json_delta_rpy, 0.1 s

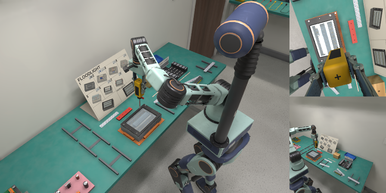R 415 222 245, -1 2 -100, 98 20 0, 41. Base. Camera -361 816 1112, 56 -46 -69, -64 -77 -1

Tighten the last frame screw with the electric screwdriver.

{"arm": {"position": {"x": 2.9, "y": -13.8, "z": -0.8}, "rotation": {"roll": 0.0, "pitch": -0.2, "yaw": -0.3}, "grip": 0.23}}
